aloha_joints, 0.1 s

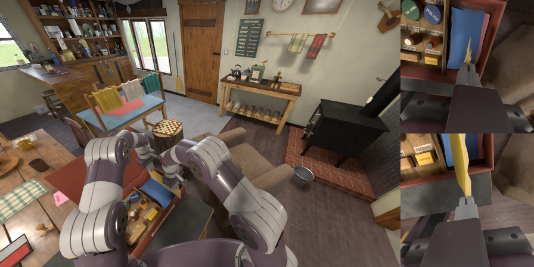R joints -37 27 26 85 1 43 -14, 402 72 243, -1 1 -100, 77 -64 -1, 3. L joints 3 34 21 76 -1 48 49, 529 214 246, 0 1 -100, 78 -63 0, 3. Torso joints 808. Base. Camera 28 -10 894, 77 -10 -63, -13 -99 0
[0.047, 0.599, 0.370, 1.323, -0.013, 0.843, 0.850, 0.03, -0.648, 0.467, 0.448, 1.477, 0.012, 0.749, -0.243, 0.03, 0.808, 0.000, 0.000, 0.000]

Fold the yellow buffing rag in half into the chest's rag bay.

[0.088, 0.611, 0.371, 1.309, -0.037, 0.822, 0.833, 0.05, -0.677, 0.532, 0.422, 1.405, 0.012, 0.778, -0.227, 0.02, 0.808, 0.000, 0.000, 0.000]
